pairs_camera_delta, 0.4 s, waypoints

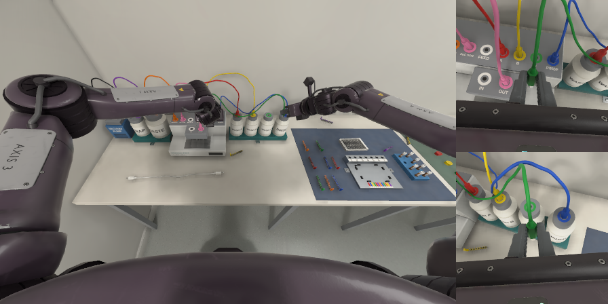R 260 -184 693, -30 -11 95, 92 -29 26, 14. L -82 -161 706, -8 -15 98, 100 -6 7, 14. Base. Head 0 52. Camera 673, 0 -61 -79

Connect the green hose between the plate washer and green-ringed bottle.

R: position x=-37 y=-51 z=+54 rotation rx=+6.2 ry=+1.2 rz=+2.8 grip=-7 | L: position x=+4 y=-52 z=+59 rotation rx=+6.0 ry=-2.6 rz=-4.0 grip=-6 | base forward=+0 left=+0 turn_left=+0.0
